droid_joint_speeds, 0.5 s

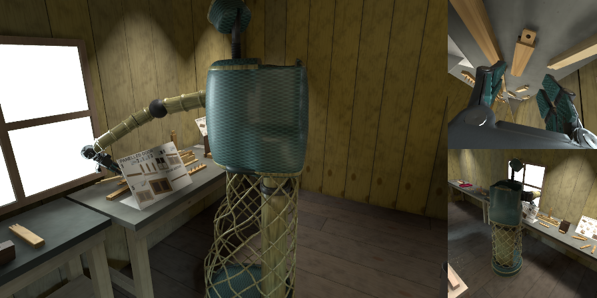R joints 81 10 61 47 85 102 -26, 878 -208 110, -30 -64 -71, 90 -43 0, 66. Torso joints 820. Base. Camera -145 1304 738, 19 -94 -29, -98 -19 -4

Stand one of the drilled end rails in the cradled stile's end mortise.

[-0.05, 0.02, -0.02, 0.02, -0.02, -0.06, 0.01, 0.41, 0.000, 0.000, 0.000, 0.000]
